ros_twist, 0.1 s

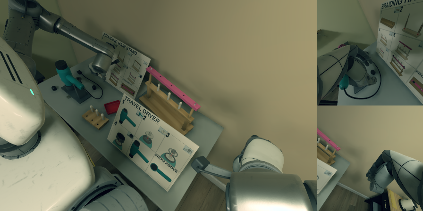R 367 -360 481, 23 -10 -97, 97 2 23, 0, tips 23 48 87, 19 51 134, 6 47 80, -10 43 71. L 491 444 149, 13 7 -99, -7 -99 -8, 47, tips 13 -19 134, 25 -82 136, 6 -82 136, -11 -43 71. Base. Camera 102 -264 861, 52 34 -78, 66 -75 11

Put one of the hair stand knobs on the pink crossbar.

right_twist: {linear: {x: 0.000, y: 0.000, z: 0.000}, angular: {x: 0.00, y: 0.00, z: 0.00}}
right_gripper: {position: 0.000}
right_thumb: {thumb_x: 0.000, thumb_y: 0.000, thumb_z: 0.000}
right_index: {index_x: 0.000, index_y: 0.000, index_z: 0.000}
right_middle: {middle_x: 0.000, middle_y: 0.000, middle_z: 0.000}
right_ring: {ring_x: 0.000, ring_y: 0.000, ring_z: 0.000}
left_twist: {linear: {x: -0.056, y: 0.153, z: -0.151}, angular: {x: -0.22, y: 0.28, z: 0.56}}
left_gripper: {position: 0.046}
left_thumb: {thumb_x: 0.000, thumb_y: 0.000, thumb_z: 0.000}
left_index: {index_x: 0.000, index_y: 0.000, index_z: 0.000}
left_middle: {middle_x: 0.000, middle_y: 0.000, middle_z: 0.000}
left_ring: {ring_x: 0.000, ring_y: 0.000, ring_z: 0.000}
cmd_vel: {linear: {x: 0.000, y: 0.000}, angular: {z: 0.00}}
